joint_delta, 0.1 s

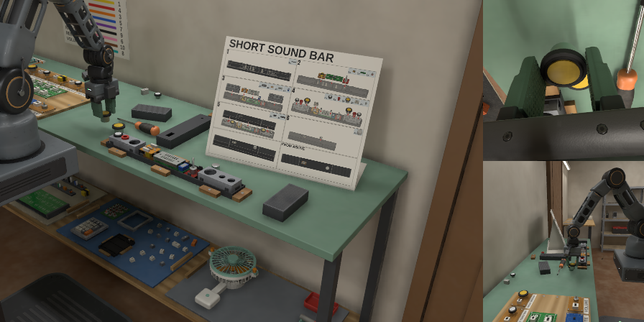R joints -15 29 119 0 32 -76, 437 103 69, 0 0 -100, 100 2 0, 41. Torso joints 483. Base. Camera -519 -1153 695, 72 52 -46, 60 -80 4

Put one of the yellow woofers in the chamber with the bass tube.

R564446544497512439491
